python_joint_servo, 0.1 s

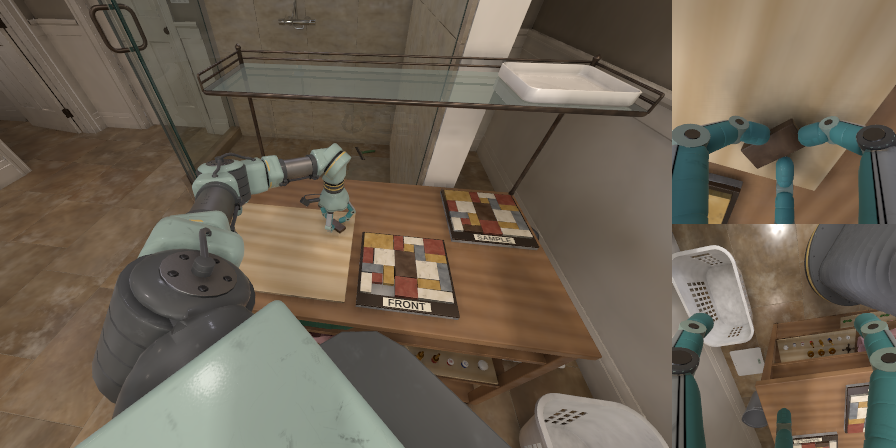R joints 90 59 -77 131 -125 124 119, 367 -264 235, 0 0 -100, 0 100 0, 142, tips 0 -82 147, 71 41 147, -71 41 147. L joints 51 63 -60 80 -136 98 75, 473 495 21, 0 0 -100, -2 100 0, 31, tips 0 23 132, 21 -11 133, -21 -11 132. Torso joints 327. Base. Head 47 46. Camera 80 60 623, 47 51 -72, 73 -68 0
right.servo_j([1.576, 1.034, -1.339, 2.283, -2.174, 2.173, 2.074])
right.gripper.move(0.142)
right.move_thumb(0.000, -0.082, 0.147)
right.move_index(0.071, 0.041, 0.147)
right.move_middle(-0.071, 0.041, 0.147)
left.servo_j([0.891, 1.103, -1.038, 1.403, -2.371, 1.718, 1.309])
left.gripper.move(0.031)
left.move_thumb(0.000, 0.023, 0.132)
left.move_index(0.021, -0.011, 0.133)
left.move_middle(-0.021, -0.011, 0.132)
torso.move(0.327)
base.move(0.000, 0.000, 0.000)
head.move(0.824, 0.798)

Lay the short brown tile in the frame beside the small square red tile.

left.servo_j([0.901, 1.111, -1.040, 1.414, -2.370, 1.733, 1.307])
left.gripper.move(0.016)
left.move_thumb(0.000, 0.022, 0.131)
left.move_index(0.016, -0.009, 0.130)
left.move_middle(-0.015, -0.009, 0.129)
